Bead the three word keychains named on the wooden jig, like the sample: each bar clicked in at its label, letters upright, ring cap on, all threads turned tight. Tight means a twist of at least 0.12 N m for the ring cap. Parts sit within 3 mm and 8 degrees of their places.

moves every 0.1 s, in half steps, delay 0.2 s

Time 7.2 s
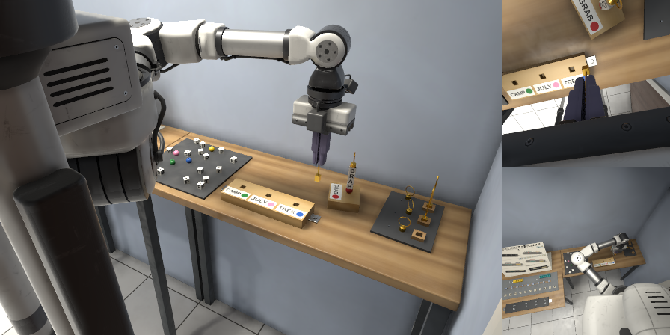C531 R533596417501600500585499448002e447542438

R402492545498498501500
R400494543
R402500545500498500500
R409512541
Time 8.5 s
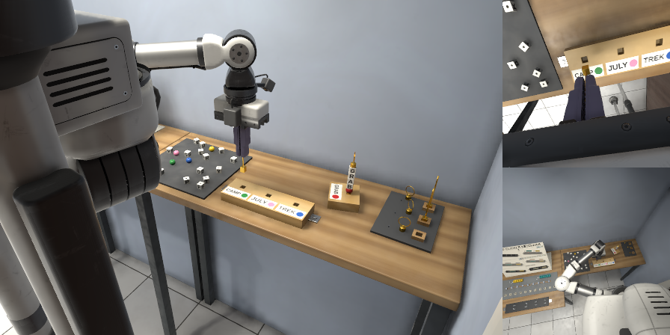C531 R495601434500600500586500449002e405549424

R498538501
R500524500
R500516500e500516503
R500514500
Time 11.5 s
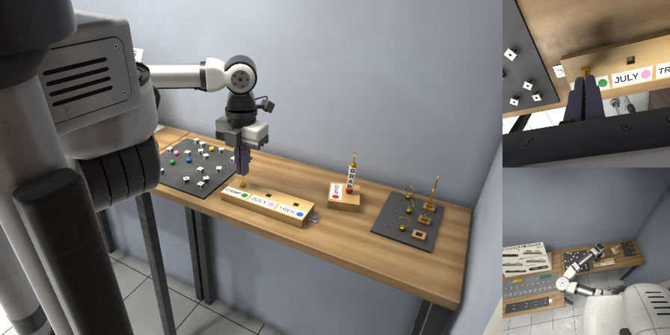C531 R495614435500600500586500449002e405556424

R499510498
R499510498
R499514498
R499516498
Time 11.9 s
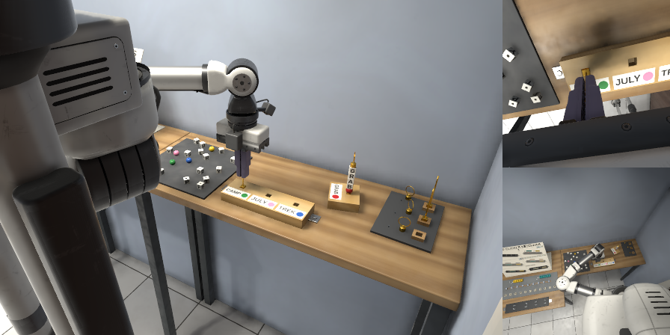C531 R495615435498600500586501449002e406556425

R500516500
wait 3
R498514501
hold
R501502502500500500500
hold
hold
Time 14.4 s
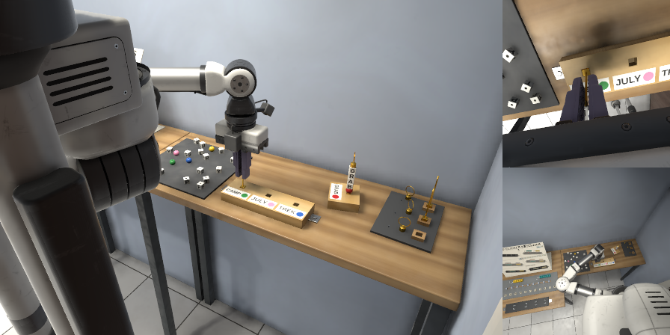C531 R494616435500600501586500449014e405556424

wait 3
R501468502
R506436500
R520416496
R541418489
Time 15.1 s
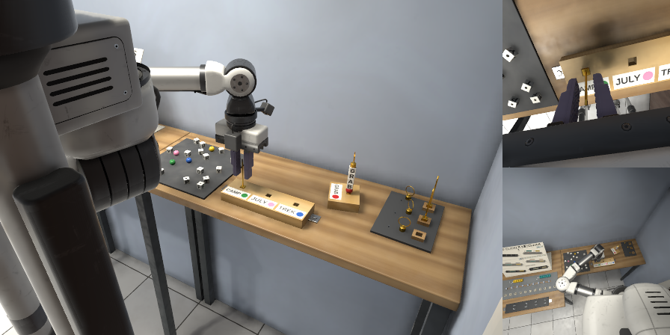C531 R495614435500600500586500449020e405555424

R568440481
R590464476498502501500
R602480471
R603486470
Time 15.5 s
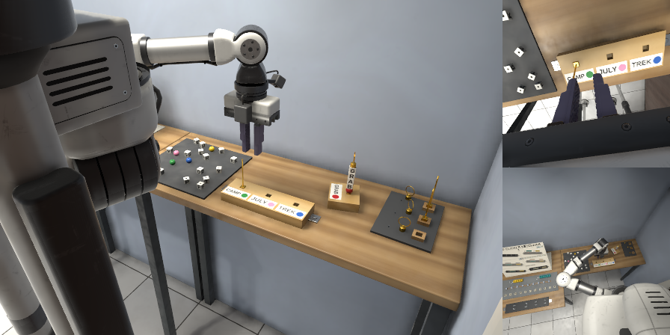C531 R503598433500600500586500449020e412546428

R603488470
R603488470
R603488470
R602486471
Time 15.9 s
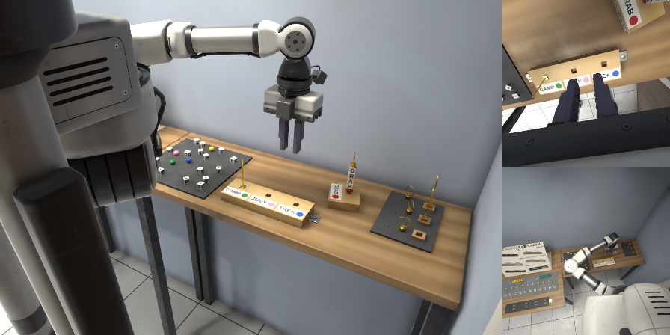C531 R524594426499600500585501448020e434542436

R602486471
R603486470502502499500
R603488470
R603486470
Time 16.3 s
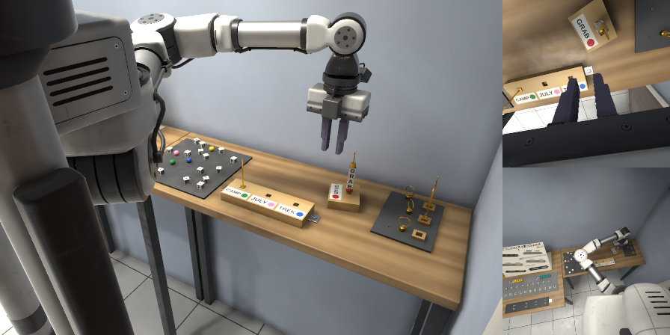C531 R545591420499600500585500448020e457539438

R602486471
R603488470499502498500
R604494471
R602504471
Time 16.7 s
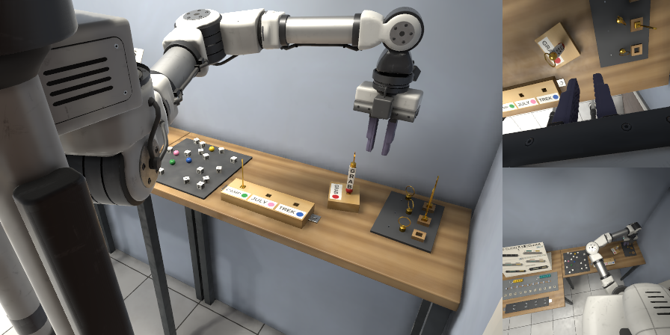C531 R566588414499600500585501447020e479537435

R591530474
R574554479
R546566487
R520560496
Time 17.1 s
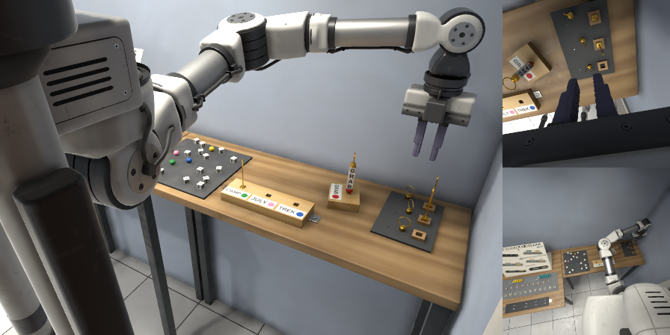C531 R587589407499600499584500446020e499539427

R504538502
hold
R500502500
hold
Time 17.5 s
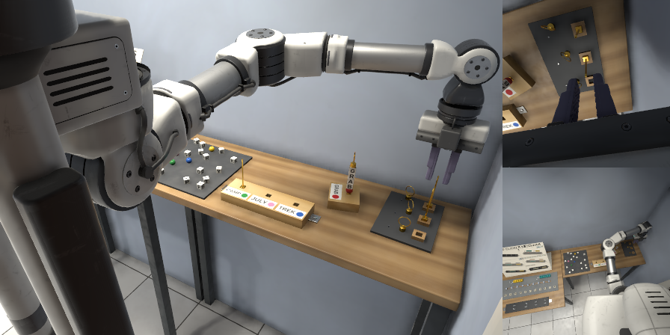C531 R593601406500600499584500446020e505545425

R500504500
R500522500
R499542498
R499556498
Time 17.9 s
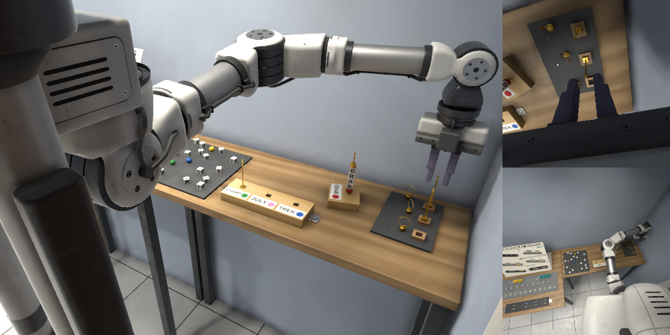C531 R593601406500600499584500446020e505545425

R500558500
R500554500
R500544500
R499526498
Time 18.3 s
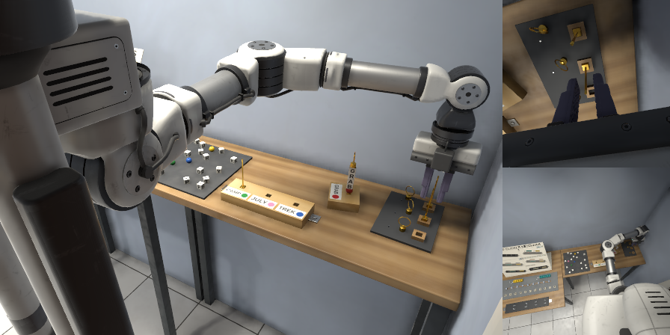C531 R593613406500600499585500447020e505550425

hold
hold
R500498500500500500480
hold
hold
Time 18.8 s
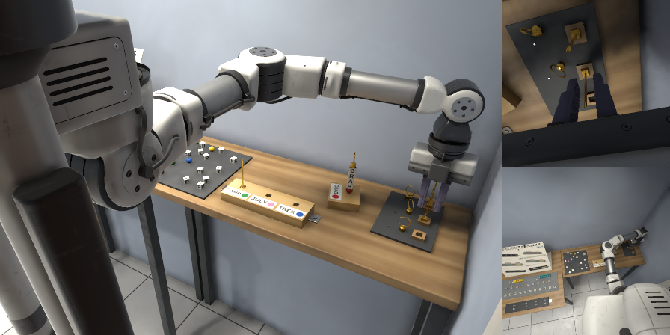C531 R593617405500600499585500447020e505553425

hold
hold
hold
hold
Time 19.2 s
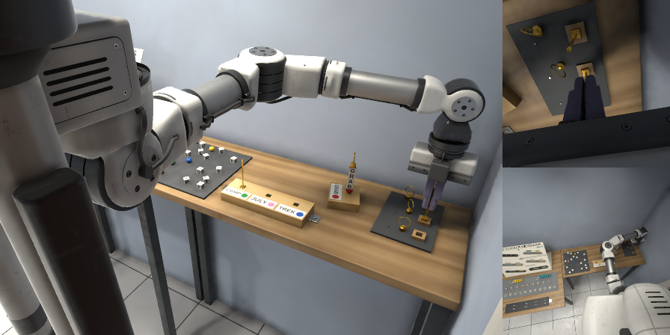C531 R593617405500600499585500447002e505553425

hold
R501470502
R497438503
R477418507
R451426510
R423448518
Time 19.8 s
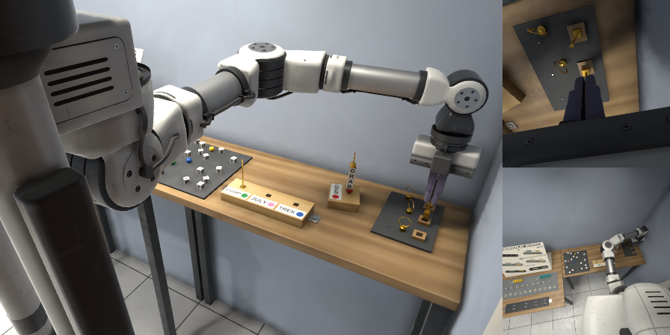C531 R593611406500600499584500446002e505549425

R406474523500498500500
R396488526
R393490526
R393492526
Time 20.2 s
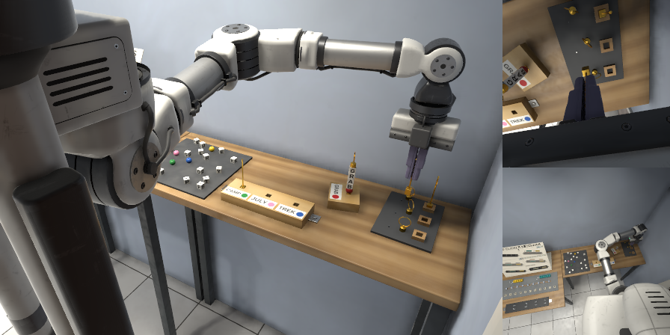C531 R579600409501600500585499447002e491543432

R395492525e399502521
R396492526
R395492525500498503500
R395492525
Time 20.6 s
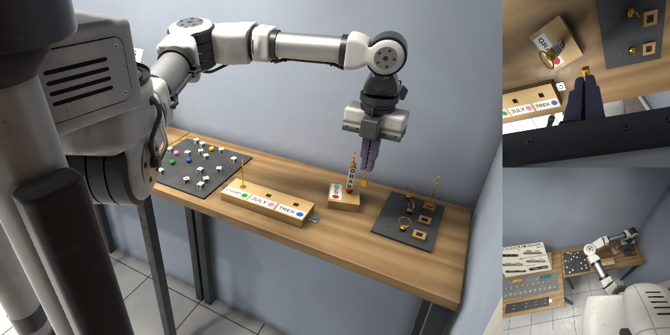C531 R557598414501600500585499447002e469542438

R395492525
R394492527
R396494526500498500500
R397500525
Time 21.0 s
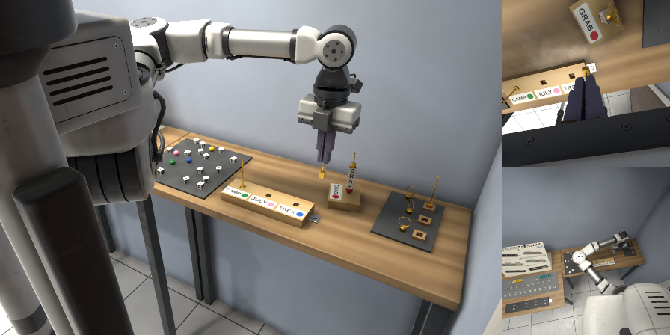C531 R536596419500600500585500448002e447541438

R403512522
R432530516
R464544507
R489532502498500501500
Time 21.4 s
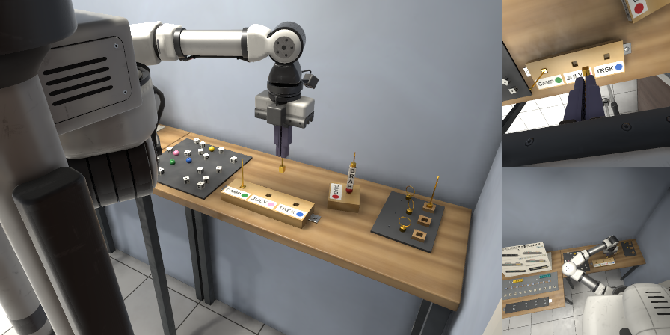C531 R514596425500600501586500449002e424543433

hold
hold
hold
R503526500
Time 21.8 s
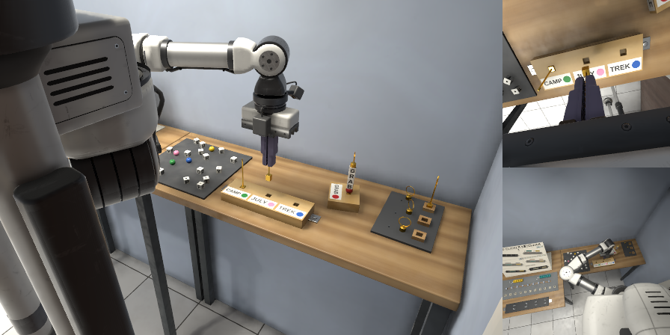C531 R510602426500600500586500449002e419546432

R502548499
R502550499
R500536500
R500524500
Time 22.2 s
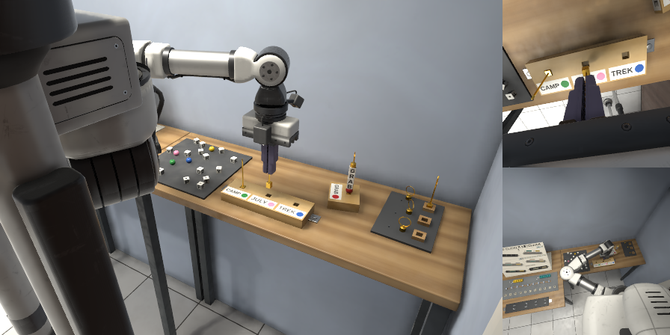C531 R510609426500600500586500449002e420549432

R500516500
R500514500
R500512500
hold
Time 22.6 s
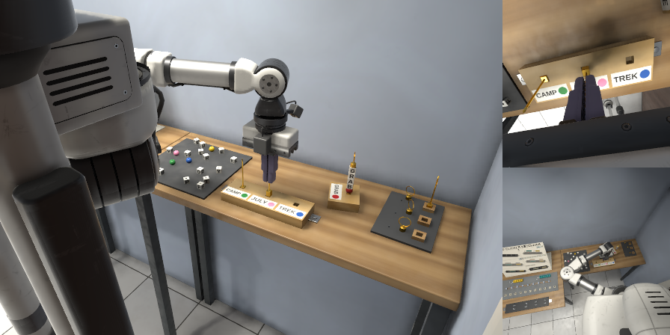C531 R510613426500600500586500449002e420551432

hold
R500500500
hold
R500502500
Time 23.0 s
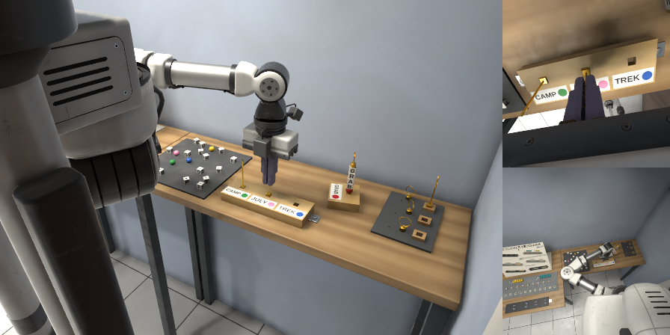C531 R510615426499600500586500449002e420552432

R500508500
R500514500
R500516500
R501518502
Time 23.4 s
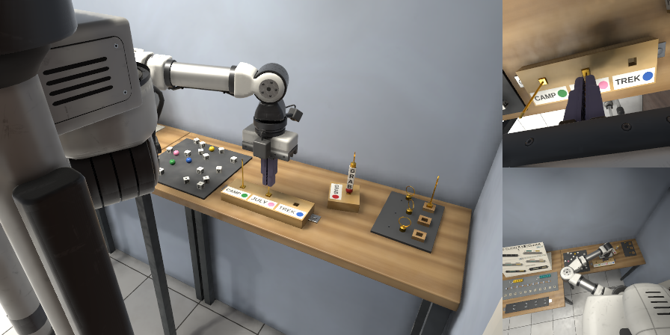C531 R510616426500600500586500449002e420552432

R501520502
R502516499
R500508500
R500500500
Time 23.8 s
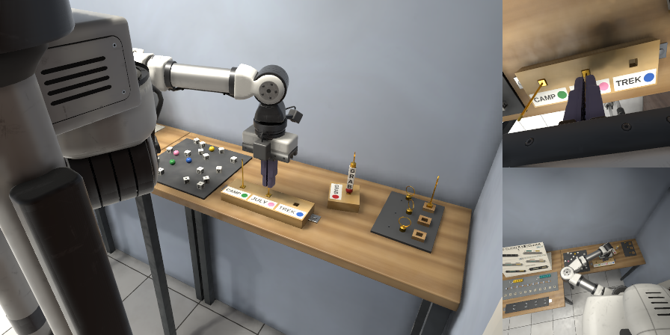C531 R510616426500600500586500449002e420553432

hold
hold
R502498499500500500518
hold
hold
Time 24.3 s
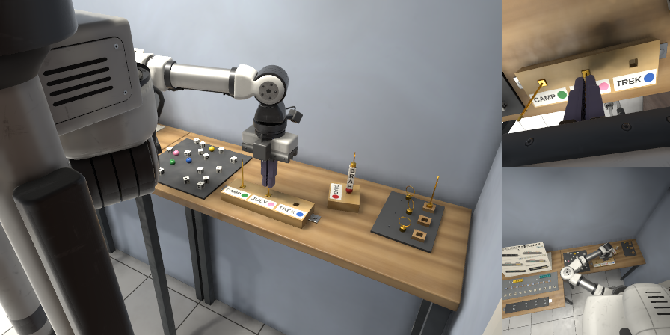C531 R510616426500600500586500449002e420553432

R500498500499500498500
R500500500
hold
hold
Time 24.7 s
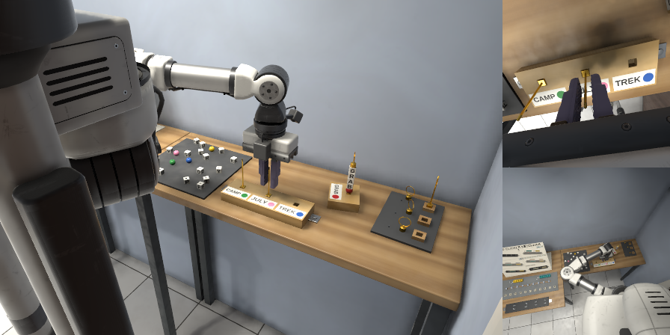C531 R510616426500600500586500449020e420553432

hold
R500468500
R501434502
R511410501
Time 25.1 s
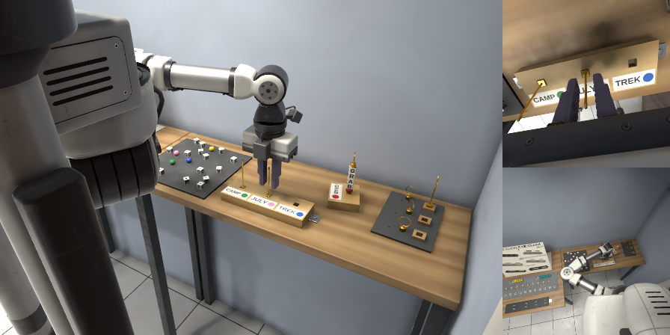C531 R510616426500600500586500449020e420553432

R527408498
R559426495
R586450492
R603472491500502500500
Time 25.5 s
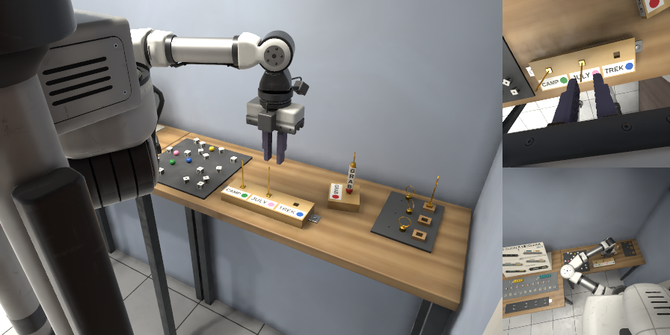C531 R514598426500600500586500449020e422544432

R607484490
R609488488
R609488488
R610488490
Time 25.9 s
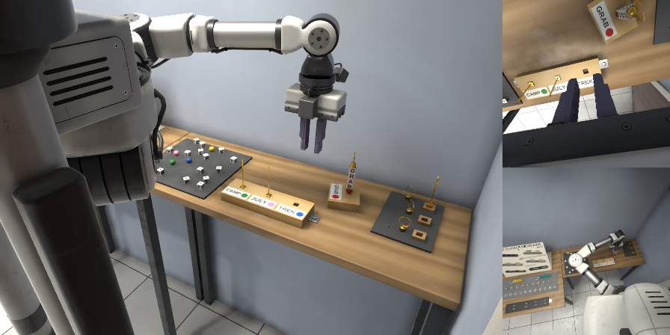C531 R535592423500600500585500448020e442539437

R610490490500502500500
R610490490
R610490490
R608488491502500499500
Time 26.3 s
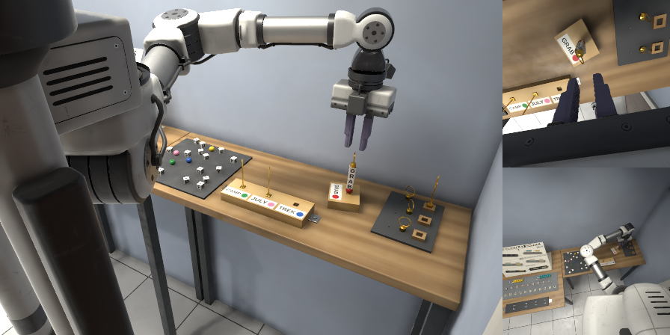C531 R557589421500600499585500447020e466538437

R608490491
R610494490
R608506491502502499500
R597532493
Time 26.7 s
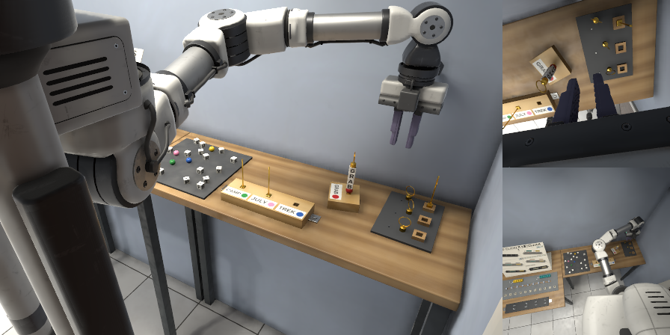C531 R580587419500600499585500447020e488537432

R581556493
R550568497
R523562499
R504540505
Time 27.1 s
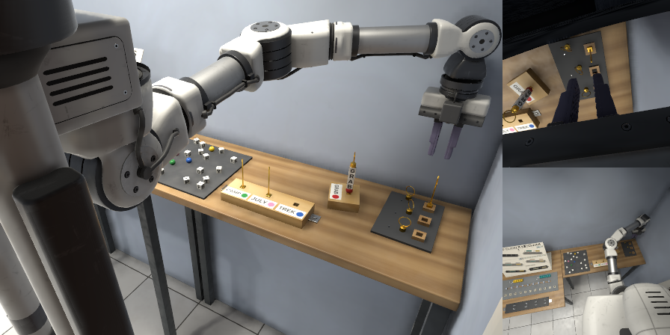C531 R599594417500600499584500446020e507541422

hold
hold
R500502500
hold
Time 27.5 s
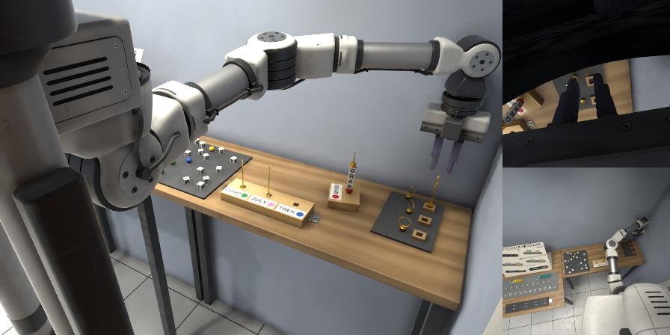C531 R600601417500600500585500447020e510545421

hold
R499520498
R500542497
R502558499
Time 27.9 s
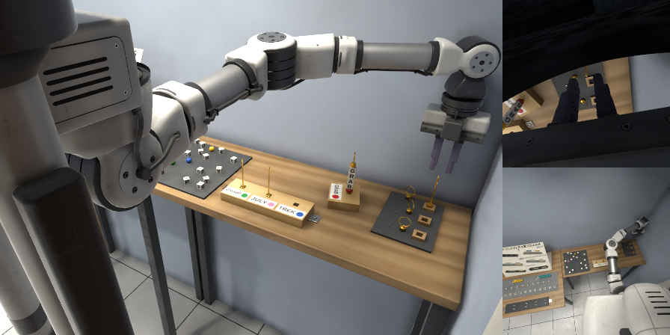C531 R600601417500600500585500447020e510545421

R502560499
R500554500
R498542501
R500524500
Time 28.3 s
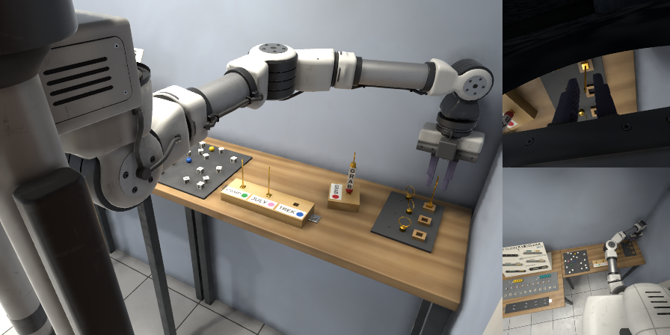C531 R600613416500600500585500447020e510550422

hold
hold
R500500500500500500480
hold
hold
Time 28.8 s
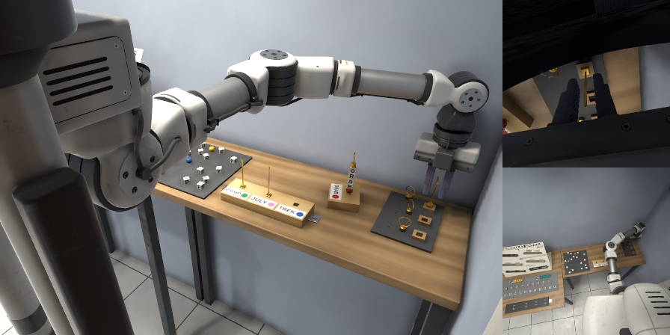C531 R600617417500600500585500447020e510553422

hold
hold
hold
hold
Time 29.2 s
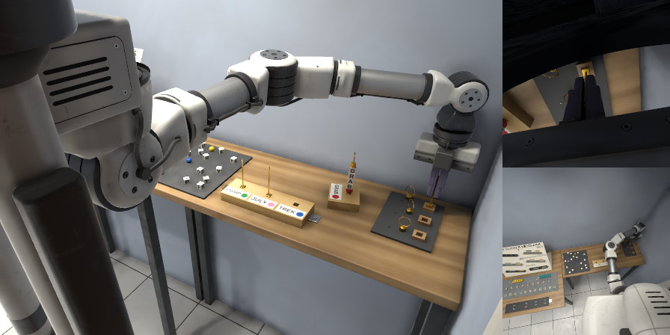C531 R600617417500600500585500447002e510553422

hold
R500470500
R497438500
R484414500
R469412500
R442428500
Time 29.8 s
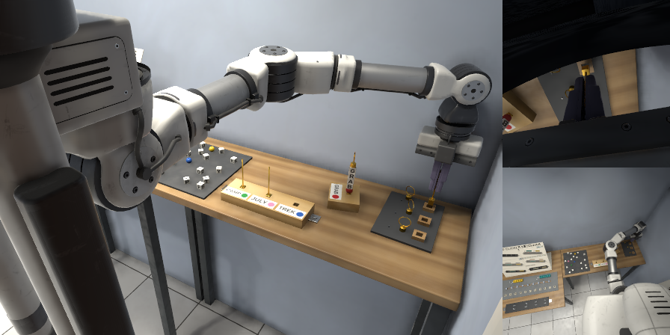C531 R600611417500600500585500447002e510550422

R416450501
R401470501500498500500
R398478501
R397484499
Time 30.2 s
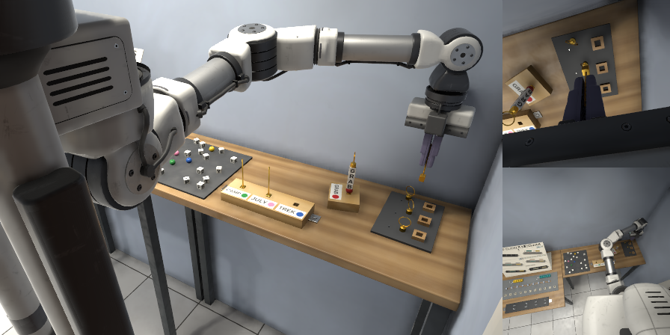C531 R589597416501600500585500447003e499542428

R397486499e404498530
R395486498e405500524
R395486500497498503500e404494517
R395486500e401490511
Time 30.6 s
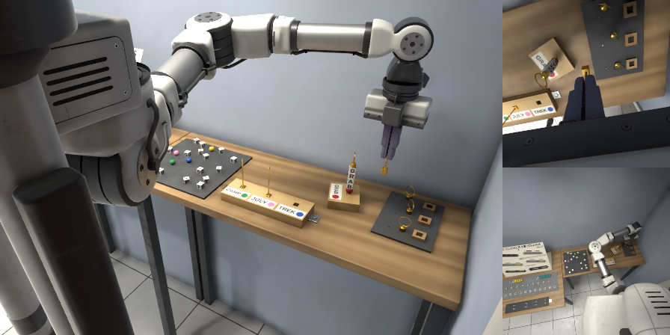C531 R568593417501600501585499447002e479539435

R395488500
R397494499
R398504498
R409528499500498500500
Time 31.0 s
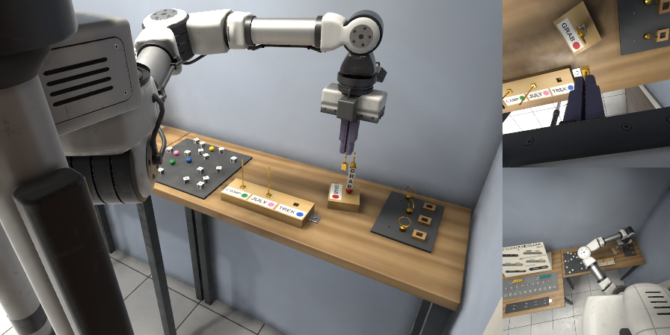C531 R546590417501600500585500448002e458537438

R423552500
R452562499
R479556500
R494534500
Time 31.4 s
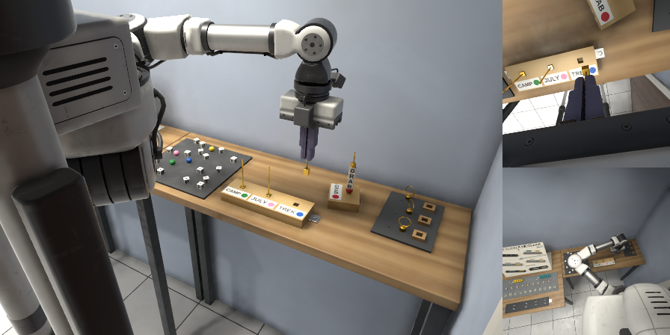C531 R527595417501600501586500449002e439540437

hold
hold
hold
R503524500
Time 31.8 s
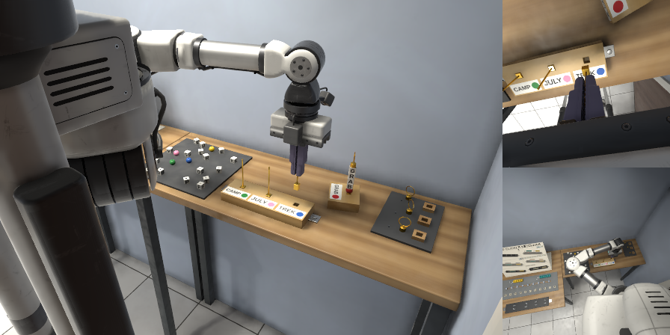C531 R524603417500600500586500449002e436544437

R503546500
R503550500
R502536499
R502524499
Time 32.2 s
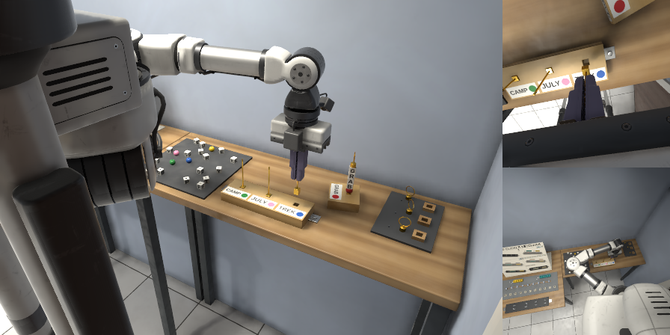C531 R525607417500600500586500449002e437546437

R500516500
R498514501
R500512500
R500512500
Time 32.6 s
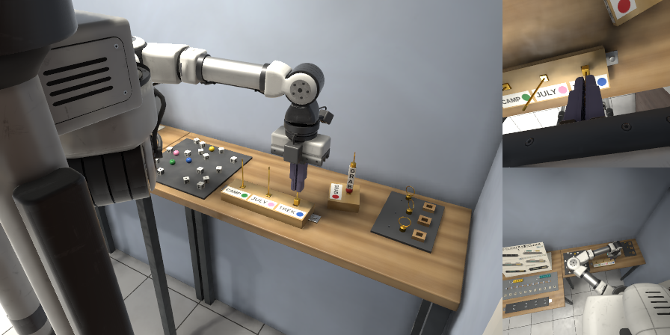C531 R525613417500600500586500449002e437549438

hold
hold
R498504501
R498498501
R500496500
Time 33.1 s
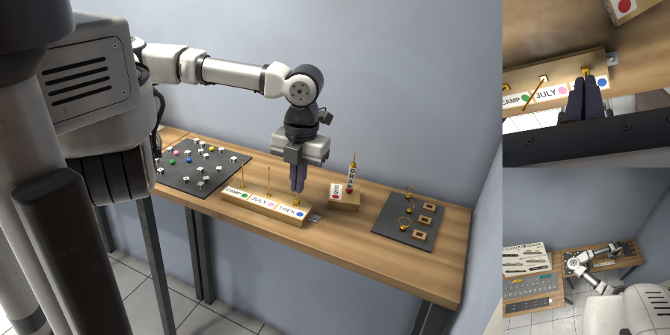C531 R525613416501600501586500449002e437549438

R499498498
R500506497
R500512500
R500510500
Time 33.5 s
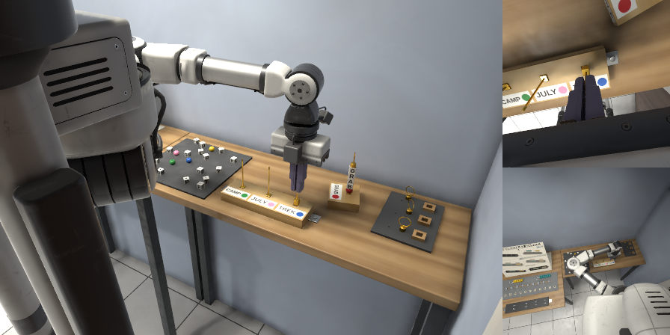C531 R525613416500600500586500449002e437549438

hold
hold
hold
R502508499
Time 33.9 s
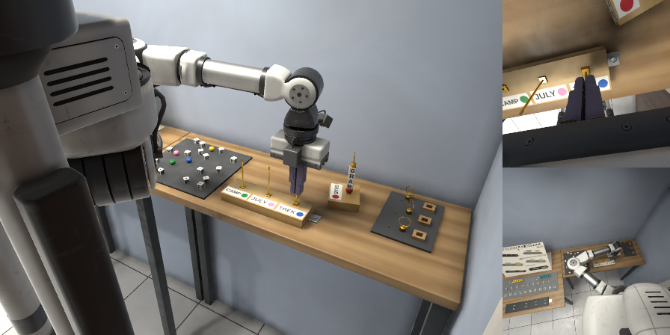C531 R525615416500600501586500449002e437550438

R502516499
R502518499
R500518500
hold
hold
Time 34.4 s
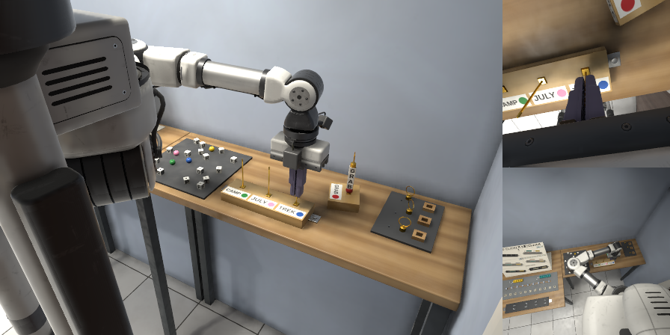C531 R525616416500600501586500449002e437550438

R502508499
R502502499
R500500497
hold
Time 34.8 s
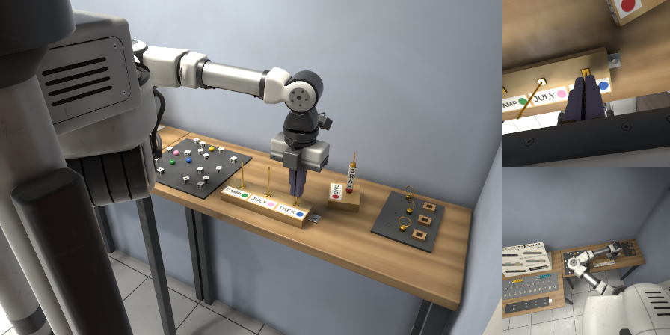C531 R525616416500600501586500449002e437551438

hold
R502500499497500500518
hold
hold
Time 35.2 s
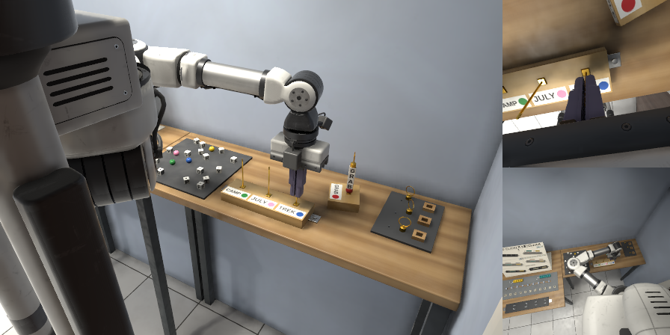C531 R525616416500600501586500449002e437550438

hold
hold
hold
hold
